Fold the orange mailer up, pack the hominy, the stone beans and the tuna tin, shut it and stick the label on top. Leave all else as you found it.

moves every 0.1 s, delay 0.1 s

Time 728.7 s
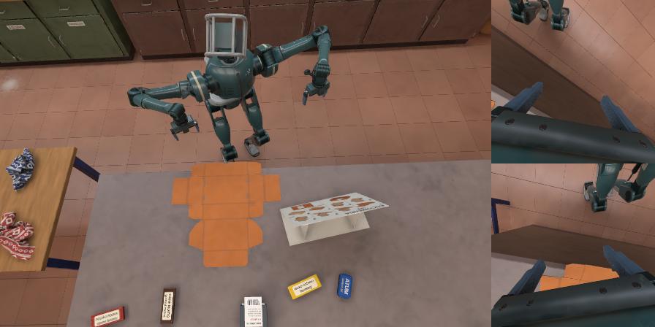C565 R404818438500600501590500543110e342783475 L577807481499600500590501544110e588765554

hold
R500497500 L500497500
R500491500e500491500 L500491500e500491500
R500483500e500482500 L500482500e500482500
R500477500e500479499 L500477500e500478500
R500475500e501481497 L500475500e499478500
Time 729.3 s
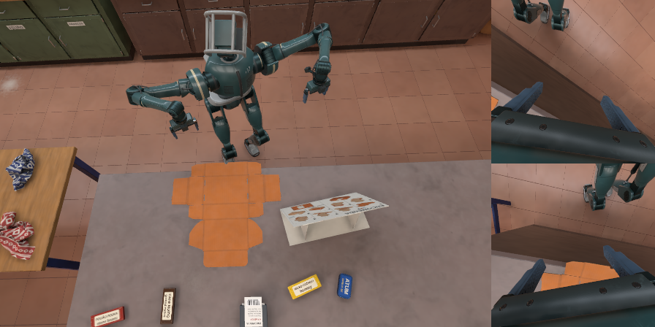C565 R404812438500600500590500543110e342779475 L577801481499600500590501544110e588761554

R500478500e500482498 L500479500e500480500
R500481500e500479501 L500482500e501481500
R500486500e499476504 L500486500e501481501
R500493500e499486503 L500493500
Re500496501
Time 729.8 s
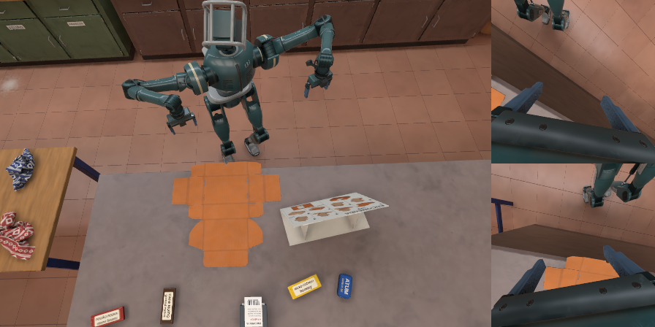C565 R404802438500600501590500543110e342766475 L577791481499600500590501544110e588748554

hold
hold
hold
hold
B504498493
B511494479
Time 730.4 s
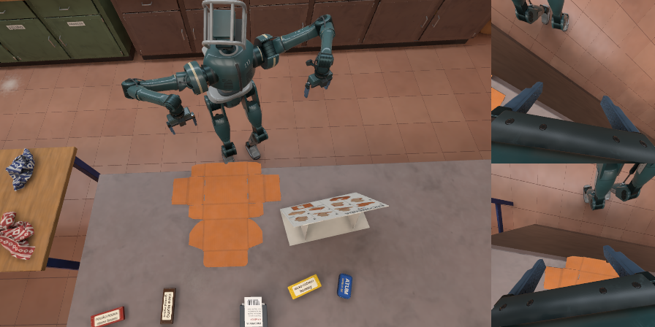C565 R404802438500600501590500543110e342766475 L577791481499600500590501544110e588749554

B519489463
B527484450
B532481440
B534479434
B535478432
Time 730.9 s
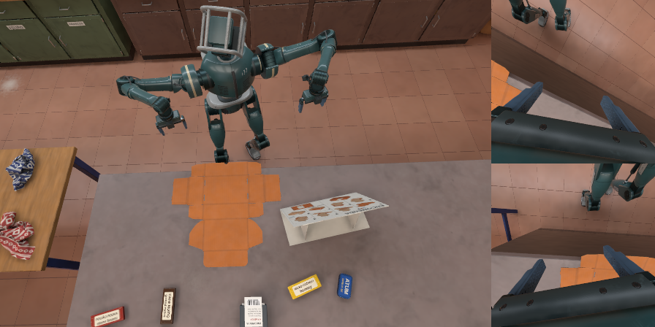C565 R389801434500600500596500529110e333766480 L566791451499600500596501530110e588749522

B534479434
B530481441
B525485451
B519489464
B511494479
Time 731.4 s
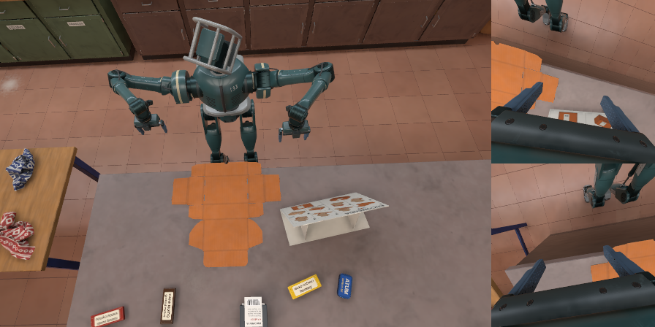C565 R362802434501600500600499504110e319766493 L537791406500600501600500505110e575749467

hold
hold
hold
hold
hold
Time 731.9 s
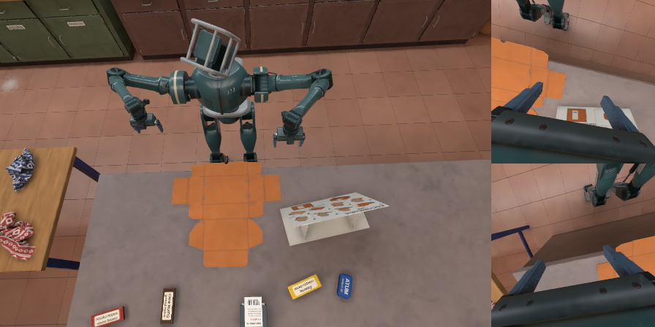C565 R360801435500600500600500502110e318766494 L535791403499600501600501503110e575749465

hold
hold
hold
R500501499500501500500
R501502498500504499500
R502502496499507497500e499506497
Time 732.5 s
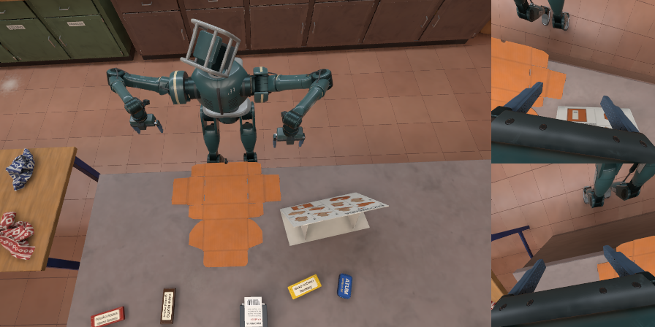C565 R360802434501600500600499499110e318767493 L535791402499600501600501503110e575749465

R503503494499510496500e498510495
R504505492500512496500e498510491
R506506490500515495500e498512489
R508507489500518494500e498513489
R509507487501520494500e498514486
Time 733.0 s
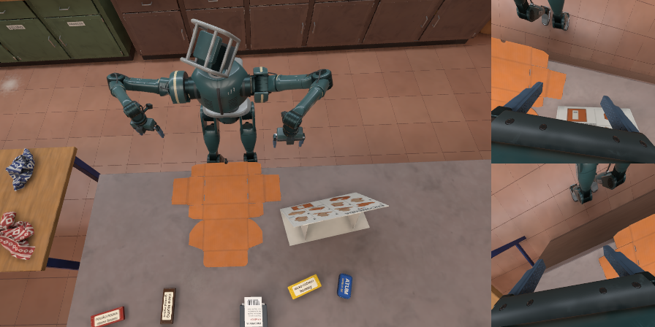C565 R362804430509600499597491477110e317771490 L535791402499600501600501503110e575749465

R510508485502521494500e498515483
R513509483503523493500
R515508482503524493500
R517508481504526494500e501514477
R519507481506526495500e503511474 Le500498500
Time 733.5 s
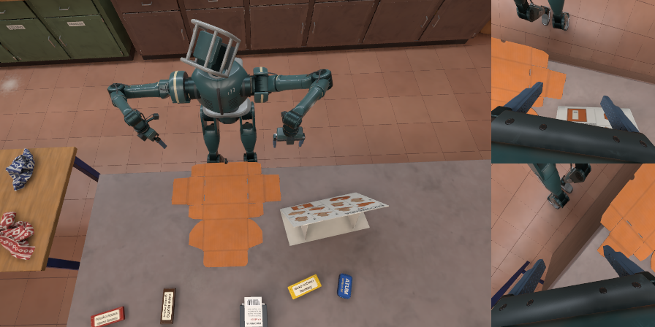C565 R369809421520598498577483438110e317780480 L535791402499600501600501503110e575749465

R521507480507527495500e503508472
R523506479507528496500e505507470
R524506479507528497500e507504470
R524505480507527499500e508500470
R524504481507527500500e509498471
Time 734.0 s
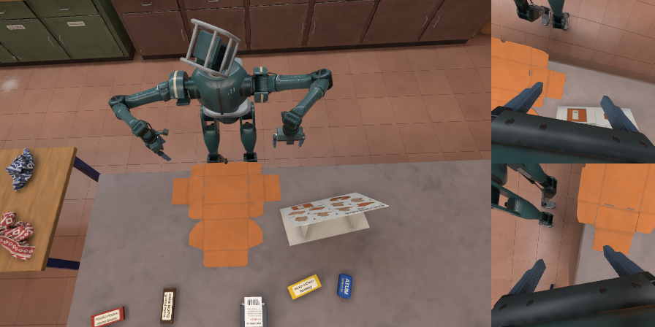C565 R381812410526597499534490406110e320784464 L535791402499600501600501503110e575749465

R524503482507527501500e511495470
R523503483506527502500e512492471
R522503484505526504500e513490473 Le500500500
R520502485504525504500e514488475 Le500500499
R518501486503525505500e514485478
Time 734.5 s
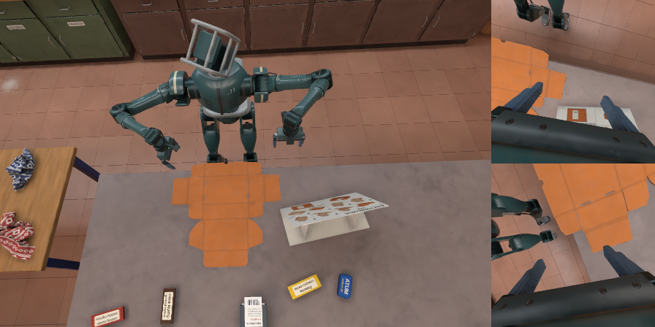C565 R394814400520598499484503401110e327781448 L535791402500600501600500503110e575749465

R515501487502524505500e514486480
R513500488501522505500e514487482
R511500489500520505500e513485485
R509500490499518505500e512484488
R507499491499516504500e511486490
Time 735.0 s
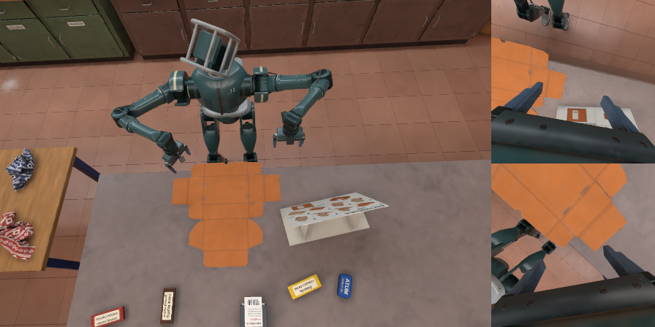C565 R401814393509599496444501417110e335773437 L535791402500600501600500503110e575749465

R506499492499514504500e510489491
R504500494498512504500e508491493
R503499495498509503500e505493496
R502499497499506501500e503495498
R501500498499503501500
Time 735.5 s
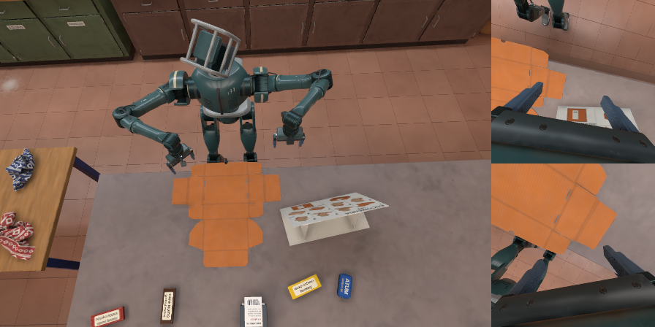C565 R404814390501600492426495433110e340767433 L535791402499600501600501503110e575749465

hold
R500500500500500500500
hold
hold
R514501489502507499500 L475512502496485500460
R529503478503513499500 L451524503493471501460e493497488
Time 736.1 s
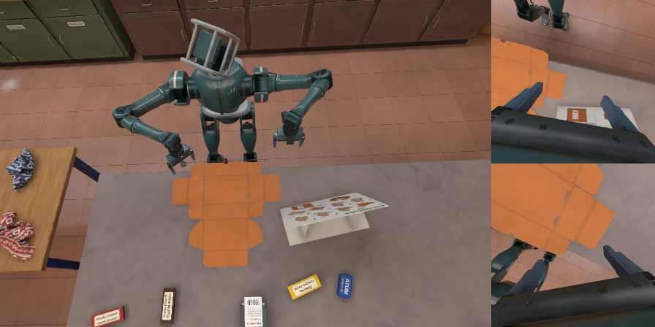C565 R404814389500600491425494434110e340766433 L535791402499600501600501503110e575749465

R534507475503515499500 L443529503492466502460
R534510476503515499500 L444530504491465503460
R533514477503515499500 L446530505491466505500
R531518478503515499500e535504480 L448532505491466506500e472481476
R530523480502515500500 L450534505491466507500e465479473
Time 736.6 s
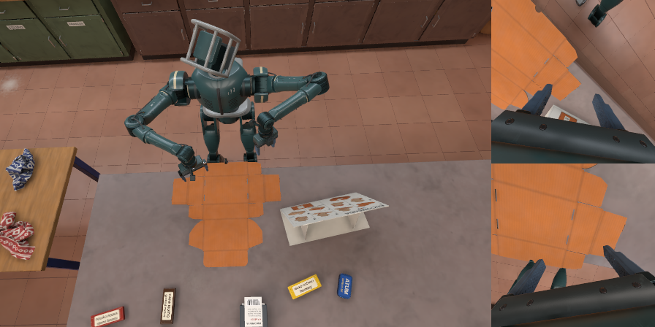C565 R421818377500600498410499456110e359767419 L506806404501599486580508559073e567743455

R528526482502515500500 L451534505491467508500e459481470
R525528485502515500500 L455535505491468510500e455486469
R522530487502514500500 L459537505491469510500
R520532489502514500500 L462540506492470510500e452507463
R518534490503514500500 L464543505492471511500e461532456
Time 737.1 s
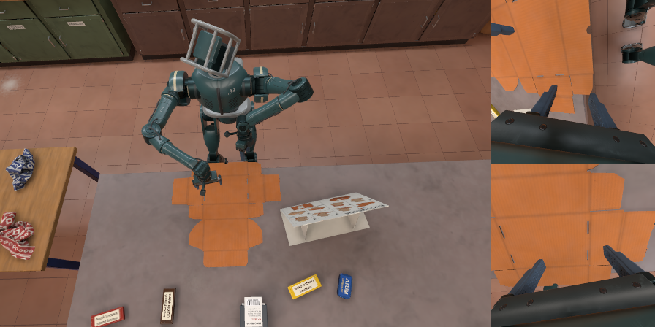C565 R436832368500600503401500484110e377773411 L481825406502595470529528591060e543734438

R518536492502509500500 L464548504494480509500e461545456
R516538494500503500500 L464553502497492505500
R510533496 L474544501
R504525498 L489528500
R502519500 L498516500
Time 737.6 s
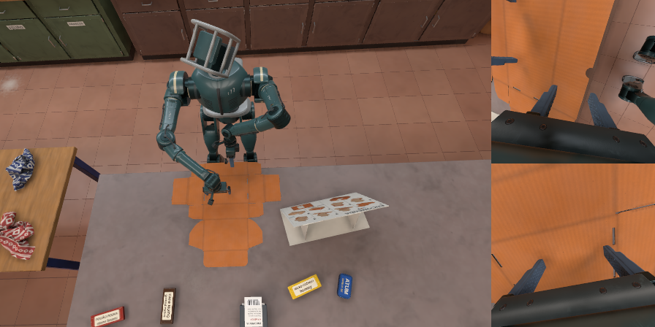C565 R444853363500600506400500497110e390785409 L462852408501593463497537593060e520756417

R500518501 L500511500
R500521501 L500508498
hold
hold
hold
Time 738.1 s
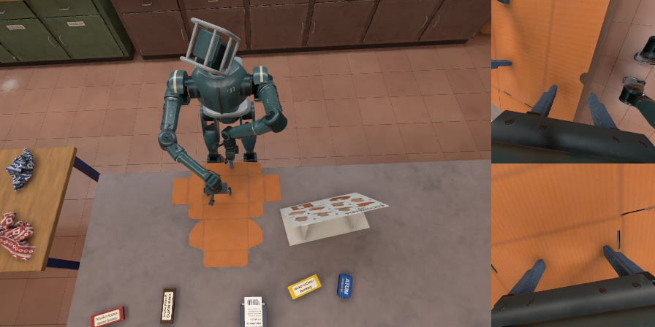C565 R445854363500600503400500498110e390786409 L462856409501593462498538593060e520758416

hold
hold
hold
L501501496
L501502495
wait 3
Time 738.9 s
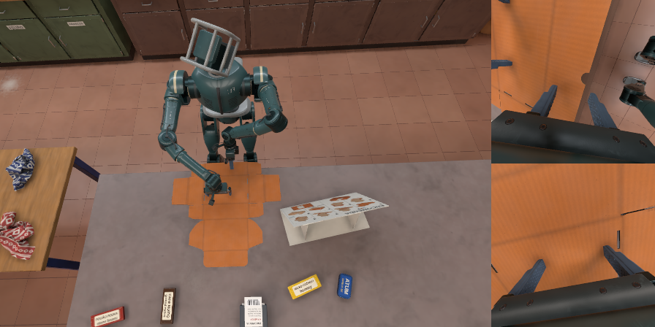C565 R445854363500600503400500498110e390786409 L462856408501593462498538593060e520758416

R500521502 L500497489
R500521503 L500492482
R500521505 L500489485
R500520506 L500488490e503489504
L500488489e502489504
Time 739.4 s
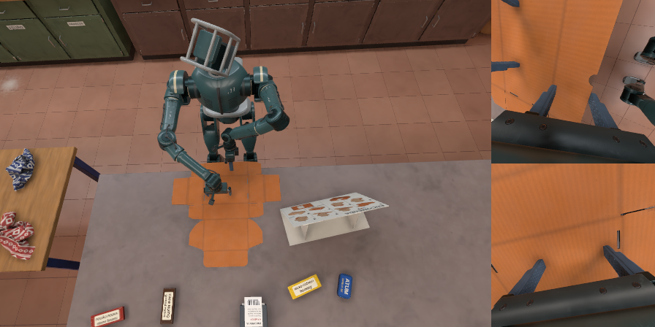C565 R445854363500600502400500498110e390785409 L462852405501593464498536593062e522755417

L501488487e503491504
L500483484e505489506
L500478480497499500507e506486507
R500520505 L500476475495499500500
R500520504 L500478472493500500504
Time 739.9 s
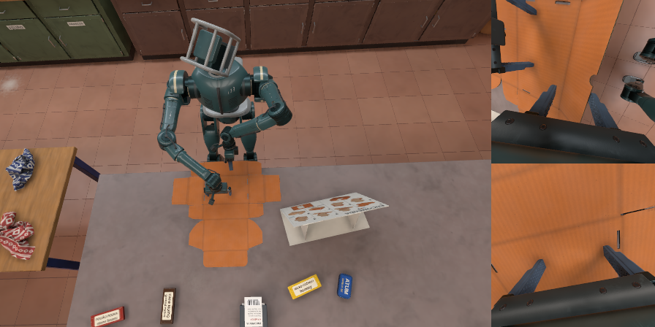C565 R445854363500600502400500498110e390785409 L463841400501593463498537593061e525749420

R500521503 L500483472490500500500
R500521502 L501487472487500500490
L501493474487500500500
L501498475487500500500
L500503476487500500500
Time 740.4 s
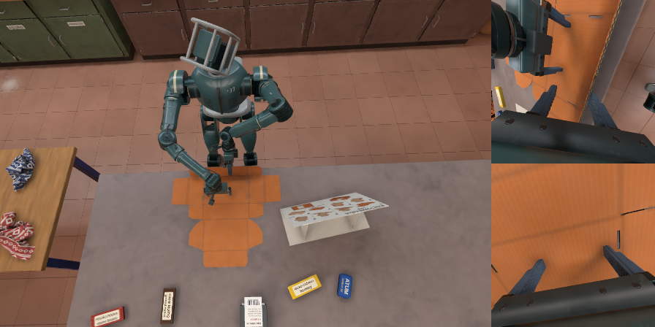C565 R445854363500600503400500498110e390786409 L463835389501584446498554584059e525746422

L500508477488499500472e488506495
L501513478489499499500
L501515478488500499500
L500515481489500500500
L500514484491500501500
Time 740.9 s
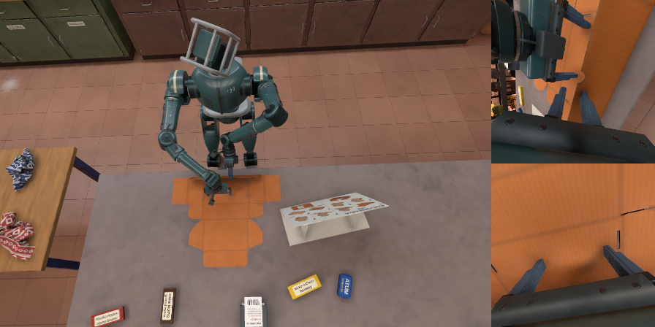C565 R445854363500600503400500498110e390786409 L463840379502570429498571570027e520751418

L500511489494500500500
L501506495
L501492507503500500500
L502477519507500500500
L503466522509500500500e514466518
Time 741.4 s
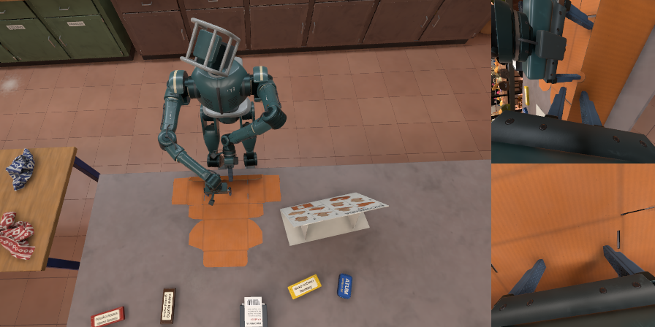C565 R445854363500600503400500498110e390786409 L463839380502567426498574567027e518753417

L506464517510498502523
L522473508509489512500
L540486497509478522500
L545497482509472526500e559513519
L540503468509471526500e547519515
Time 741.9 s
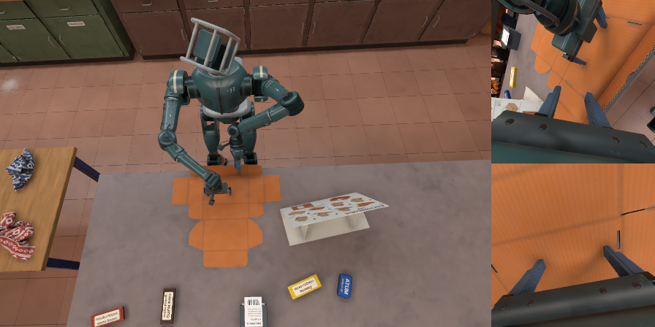C565 R445854363500600503400500498110e390786409 L475824385500578438466559574049e537743428

R500520501497499499500 L534508457509470525500e533523508
R500519501491499499500 L530513451509469524500e520524501
R500519501488499499500 L525517448509469523500e508524494
R501518501487499499500 L522519446510468522500
R501518501487499499500 L519524445510468521500
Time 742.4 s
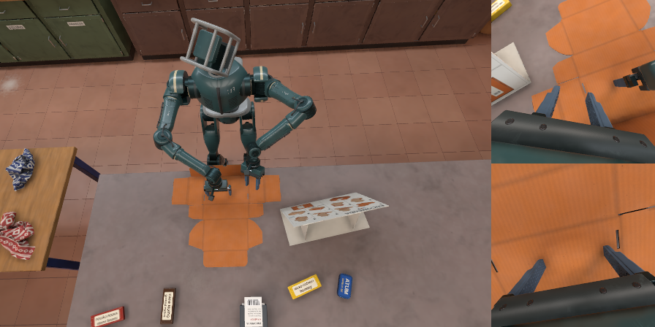C565 R444854363500599487400500498110e385783409 L493830361495586450411519541050e553756431

R501518501487499499500 L516530447509469519500
R501518501488499499500 L512540455508476514500
R501518502488499499500 L508545466505484509500
R502518502488499499500 L504536481502492504500
R502518502489499499500 L500523493
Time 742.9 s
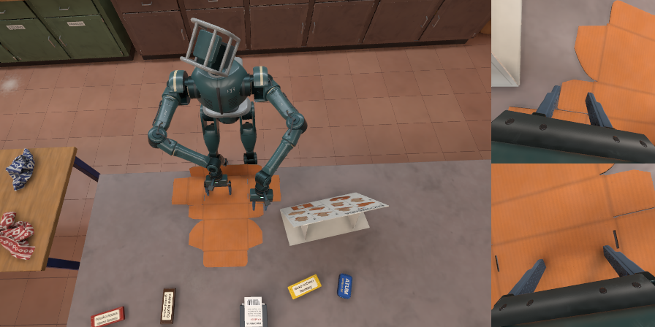C565 R444853363500591458400499498110e379779410 L501850339492591459401490497050e544775420

R502518502494499499500 L499516497
L499514498
L499509498
hold
hold
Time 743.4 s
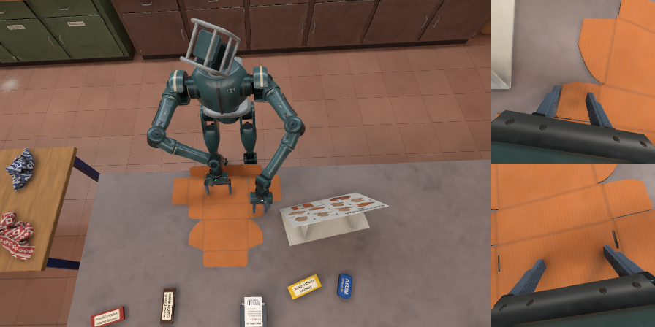C565 R444853363500587451400499498110e378779410 L501854338492591459401490497050e543777420

hold
hold
L501503499
L501504499
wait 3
L500504498
L500506498
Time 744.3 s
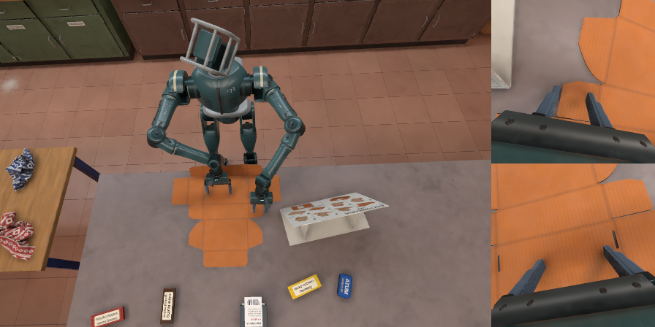C565 R444853363500587451400499498110e378779410 L501855339492591459401490498050e543777420

hold
hold
hold
L501505498
L501507498
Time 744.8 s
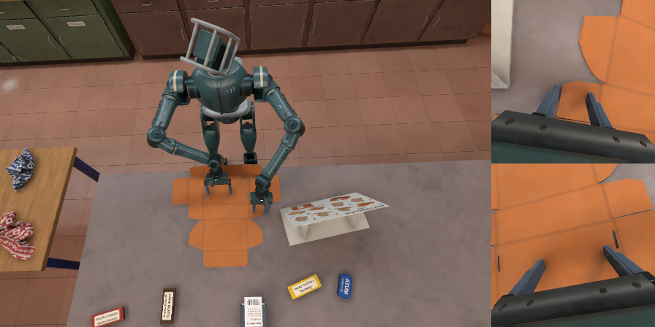C565 R444853363500587451400499498110e378779410 L501856339492591459401490498050e543778419

hold
hold
L497505498501500501500
L493505498e495499498
L490504498e493497497
L489503498
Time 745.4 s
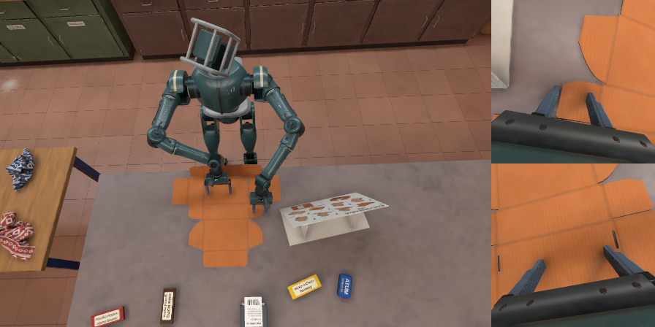C565 R444853363500587451400499498110e378779410 L500856339493591459400491497051e542777419

L491498498
L491491498
L488483498
L487481498
L498495498
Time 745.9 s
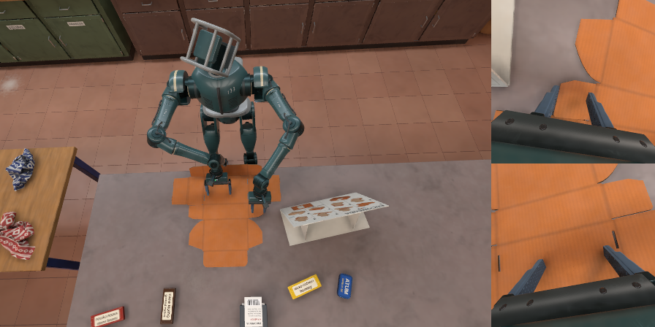C565 R444853363500587451400499499110e378779410 L499852339494591459400491496052e541775419

L511512498
L513522498
L508523498
L494515498
L484504498
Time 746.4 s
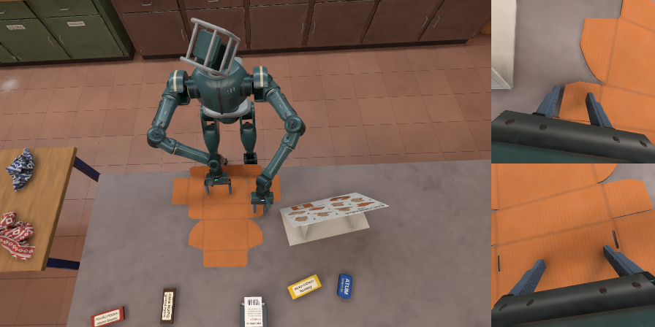C565 R444853363500587451400499499110e378779410 L502856339492591459401490497050e544777420

L483496497500501500500
L487488496499501499494
L483481496498501499500
L478481496498501500487
R502519502503498499500 L475485496498501500500
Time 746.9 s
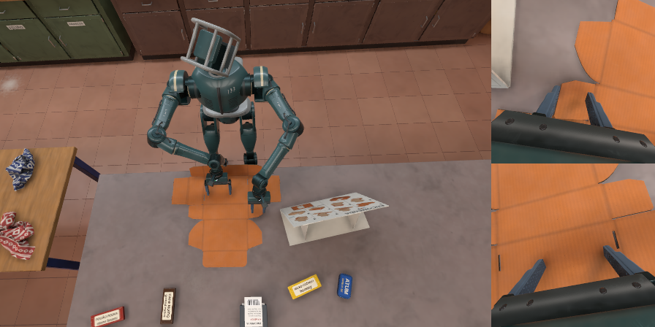C565 R444853363500587451400499499110e378779410 L498849338497590457400494497046e540773418

L471491496498501500483
L480496494498500499500
L486502495498500498482
L493509494500500497500
L499515493503500497485
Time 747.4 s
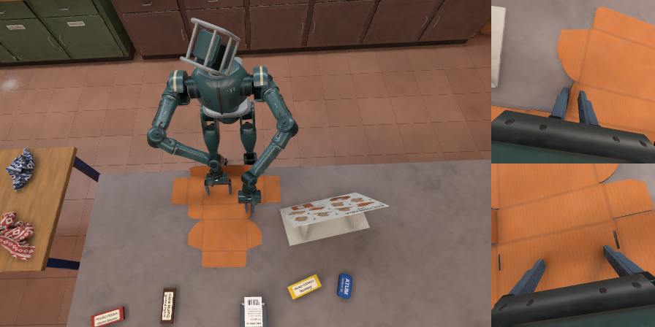C565 R444853363500587451400499499110e378779410 L487845336499589454400498498011e532772415

L502514494503500498500
L504510496
hold
hold
L505505501
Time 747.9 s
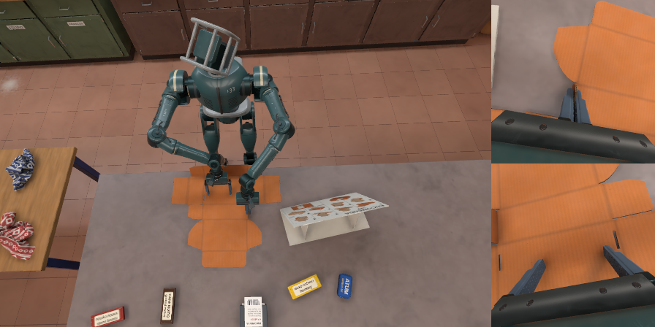C565 R444853363500587450400499499110e379780410 L486847335500590455400499499002e530773415

L505500506501499499504
L504494513e508484505
L503489520e511480507
L502489525e514483508
L501492527
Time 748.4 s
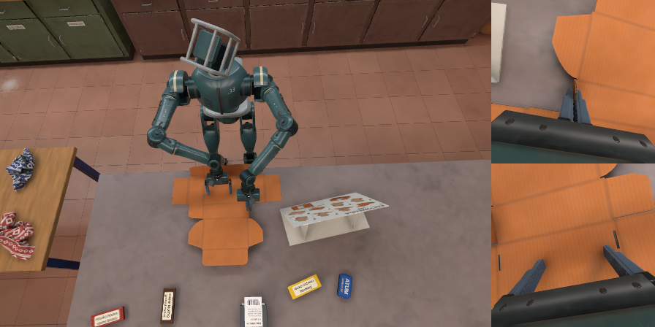C565 R445853363501587451400499497110e378779410 L487845340500589455400499498003e534768417

L500496529500501499500
L500501530498501499500
L500507529496500499500
L500512527494500499500
L500516523492501499500e513508504
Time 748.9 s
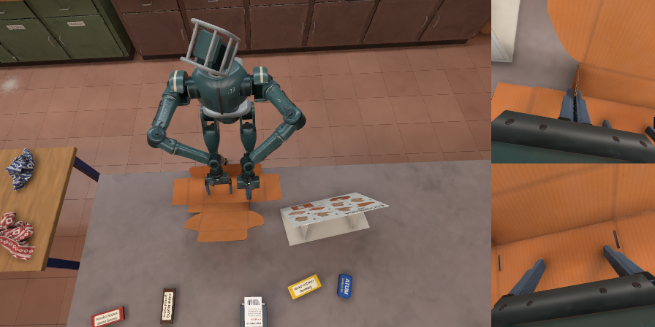C565 R445853364501587451400499496110e378779410 L487842354501586449400499497003e542762422

L501518520491501499500e513518502
L500519516491500499500
L500519512493500499500
L500515507497500499500
hold
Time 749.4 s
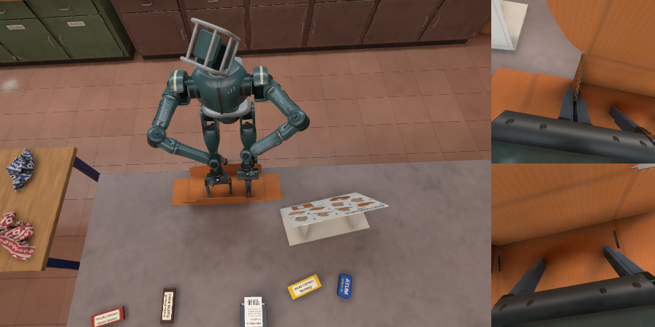C565 R445853364501587451400499496110e378779410 L487848364502574433400500497003e547769423

hold
hold
R490496501503501499460e490491503 L502513500508499500500
R481476503503501498460 L503521501513498501500
R472465503501500491460 L503523499514498500500
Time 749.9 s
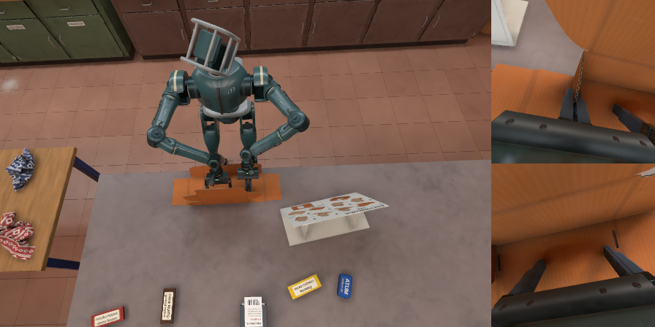C565 R442851364501588453400500497103e374775412 L487851365502577436400500497003e547770422

R465470506502499484460 L502521499513499500500
R459479504503499481460 L501520498510500500500
R456486501503499481460 L502520499
R455492499504498481460e449508541 L502518500
R454498495505498481460 L502518500504500500500
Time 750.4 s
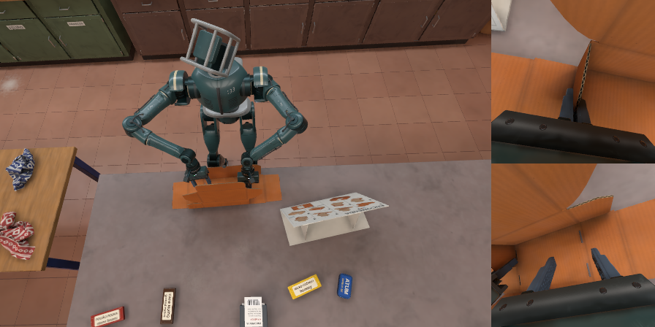C565 R424838367526586456404527495063e346775425 L487855364502585447400500496003e545771421

R454501490505498482460
R456505485505498482460
R461509478506498482464
R469512471506498483500
R485513465504498488500
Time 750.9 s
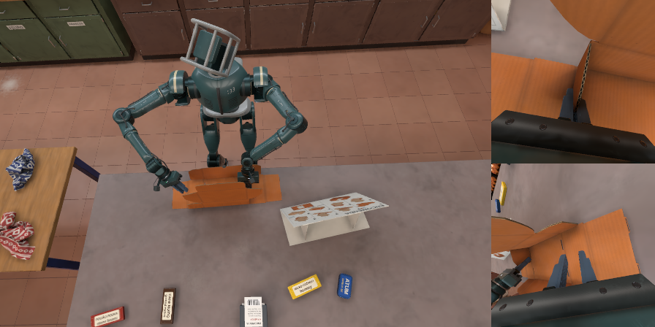C565 R400838361557575466420560496018e331784442 L487855364502585447400500496003e545771421

R501514463502498493500
R514514466502498495500
R523513471502499496500
R532510482501499496500
R534507494501500497500
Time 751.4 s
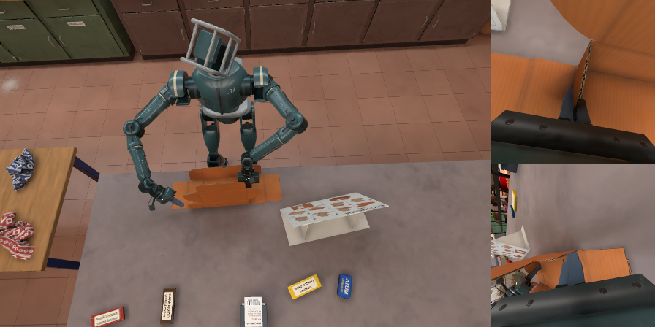C565 R401844344570566472431572497000e343794429 L487855364502585447400500496003e545771421

R522504512501500501500
R517502529500498505500
R514499535499499513500 L498519501503502501504
R516498535498500520500e490460506 Le499509498
R522498531496502524500e503454495 Le495503497
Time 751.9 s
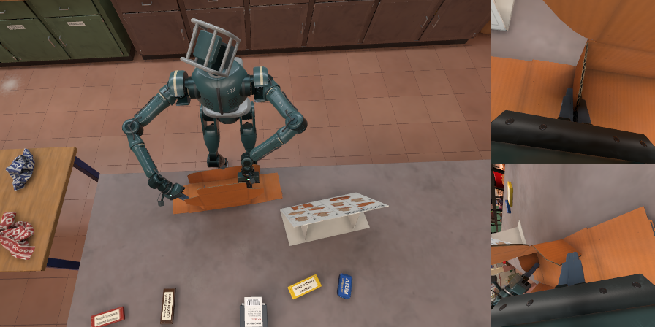C565 R411844354561573471422563496000e339784431 L488856364503585448400500494003e545771421

R529498525493503525500 L500518501
R533498515491503523500
R536498506490504521500
R536498496490504515500
R534498488491503509500
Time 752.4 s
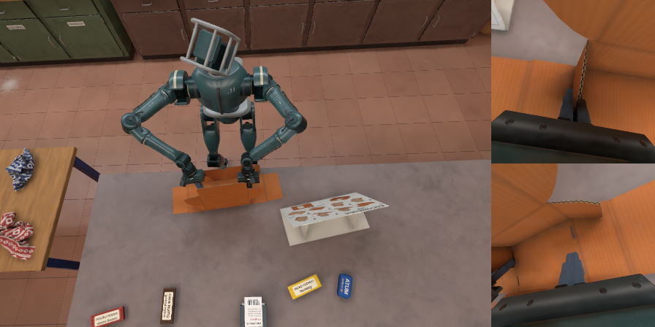C565 R426843365526586456404527495000e352769423 L488856364503585448400500494003e544770421

R527499481491502505500e534498483
R522500478491501503500
R514500479493501501500
R508501482495501500500
R504501488
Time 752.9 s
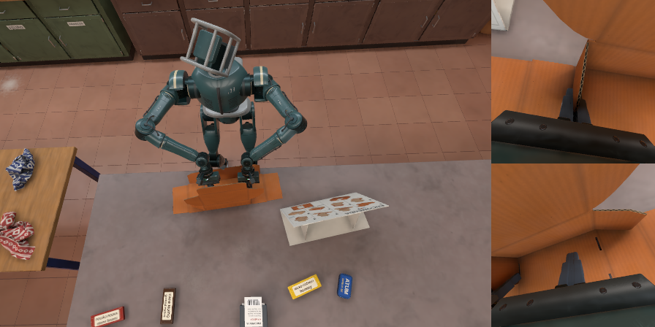C565 R439841356515579441401516496000e368768414 L488856364503585448400500494003e544770421

R502501494
hold
hold
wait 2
R500504497
R500504496
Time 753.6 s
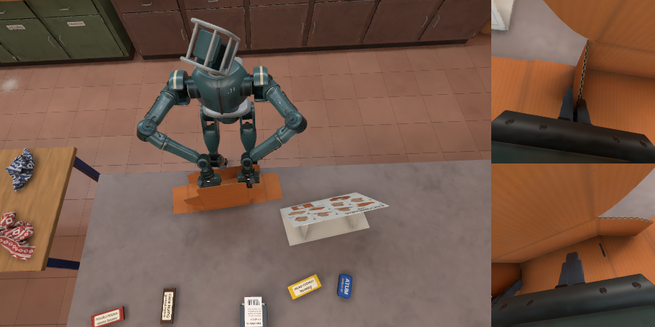C565 R440841354515578439401516496000e370769414 L488856364503585448400500494003e544770421

hold
hold
R492484506505499501500
R482467516510497502500
R476464524512496502500
